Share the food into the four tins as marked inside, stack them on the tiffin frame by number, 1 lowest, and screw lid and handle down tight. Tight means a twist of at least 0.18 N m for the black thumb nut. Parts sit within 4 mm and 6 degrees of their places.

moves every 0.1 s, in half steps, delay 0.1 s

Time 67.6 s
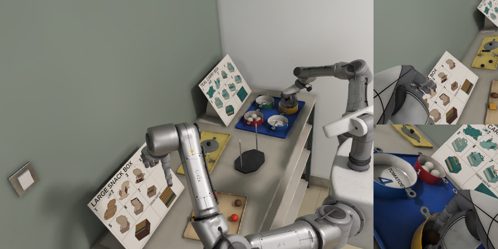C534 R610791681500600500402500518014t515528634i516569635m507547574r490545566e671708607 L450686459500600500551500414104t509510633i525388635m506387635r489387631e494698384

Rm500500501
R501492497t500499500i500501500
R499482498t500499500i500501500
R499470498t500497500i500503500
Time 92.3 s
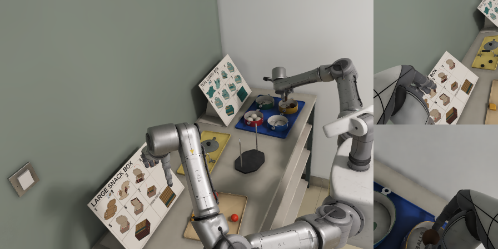C534 R608780691500600500564500577013t515529634i517570635m507547574r490545566e657706612 L450686459500600500551500414104t509510633i525388635m506387635r489387631e494698384

hold
hold
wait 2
R498498496
R498498494
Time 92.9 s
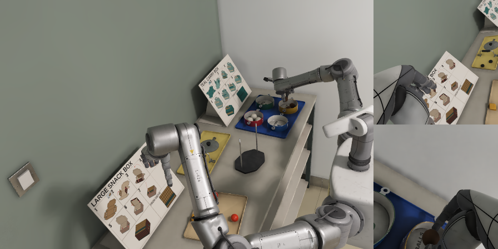C534 R608780691500600500564500577013t515529634i517569635m507547574r490545566e657706612 L450686459500600500551500414104t509510633i525388635m506387635r489387631e494698384

hold
hold
hold
R496510502
R493526505501502502500
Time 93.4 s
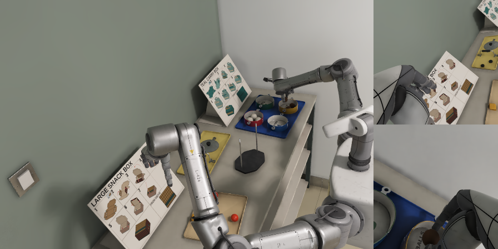C534 R608780691500600500564500577013t515529634i517569635m507547574r490545566e656706612 L450686459500600500551500414104t509510633i525388635m506387635r489387631e494698384

R493540503
R498544501500502500500e475508508
R501536497e479506507
R501524497e483504505
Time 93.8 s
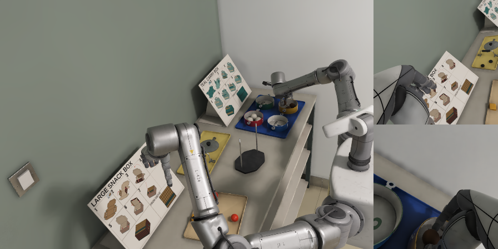C534 R607788692500600500565500576013t515529634i517569635m507547574r490545566e653708613 L450686459500600500551500414104t509510633i525388635m506387635r489387631e494698384

R501512497e490502502
Re494504502
hold
hold
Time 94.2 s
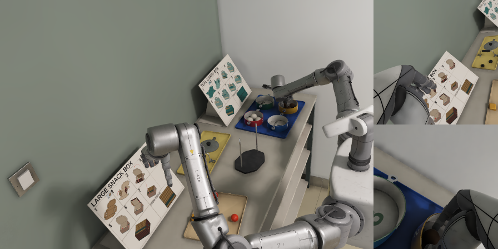C534 R607791691500600500565500576013t515529634i517569635m507547574r490545566e652709614 L450686459500600500551500414104t509510633i525388635m507387635r489387631e494698384

R501496497i500498500
Rt500501500i500499500
R501494497t500499500i500500499
R501492497i500500499
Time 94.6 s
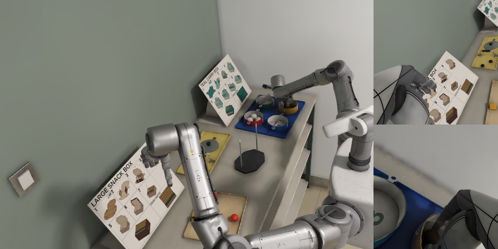C534 R607791691500600500565500576013t515529634i517570635m507547574r490545566e652708614 L450686459500600500551500414104t509510633i525388635m507387635r489387631e494698384

R501482497t500499500i500501500
R501470497t500499500i500502501
R501452497t499497500i500503501
R498436496t499493500i500507500m500500502r500499502
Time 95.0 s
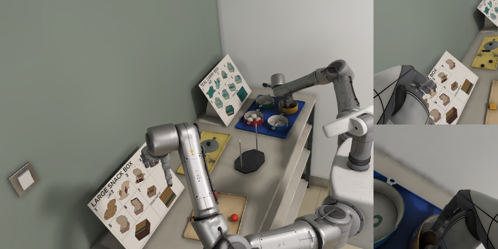C534 R607787691500600500565500576016t515527634i517572635m507547574r490545566e654707613 L450686459500600500551500414104t509510633i525388635m506387635r489387631e494698384

R484426487500496500500t499491500i500511500m500499503r500499504
R468422475500490500500m500500505r500499504
R445432458500484500500i499505500r500500503
R425446445500482500500m500501503e482482499
